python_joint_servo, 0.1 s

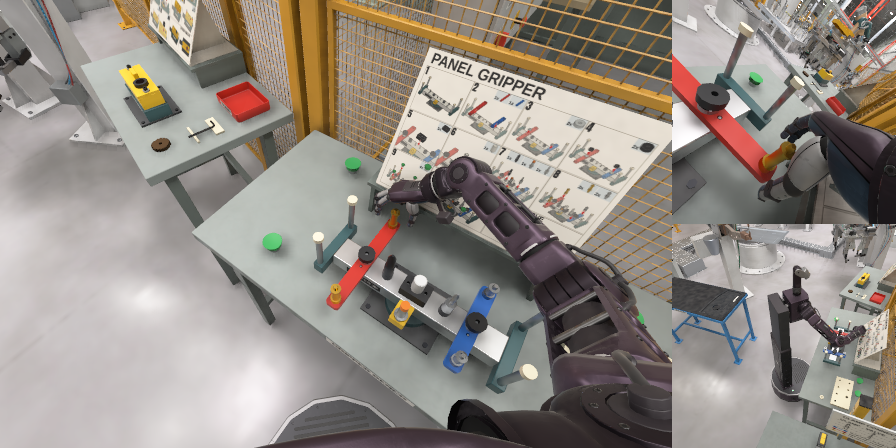R joints 34 41 -34 75 81 -61 -49, 530 -208 106, 1 9 -100, 57 82 8, 65, tips 12 0 105, 20 77 105, 5 78 104, -9 35 52, -18 33 47. Torso joints 808. Base. Head -8 55. Camera 122 -13 690, 57 -8 -82, -14 -99 0
arm.servo_j([0.585, 0.709, -0.600, 1.310, 1.417, -1.058, -0.855])
arm.gripper.move(0.065)
arm.move_thumb(0.012, 0.000, 0.105)
arm.move_index(0.020, 0.077, 0.105)
arm.move_middle(0.005, 0.078, 0.104)
arm.move_ring(-0.009, 0.035, 0.052)
arm.move_little(-0.018, 0.033, 0.047)
torso.move(0.808)
base.move(0.000, 0.000, 0.000)
head.move(-0.141, 0.959)

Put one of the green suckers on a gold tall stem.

arm.move_thumb(0.012, 0.001, 0.105)
arm.move_index(0.020, 0.078, 0.105)
arm.move_middle(0.005, 0.079, 0.105)
arm.move_ring(-0.009, 0.034, 0.055)
arm.move_little(-0.018, 0.033, 0.050)
head.move(-0.139, 0.959)
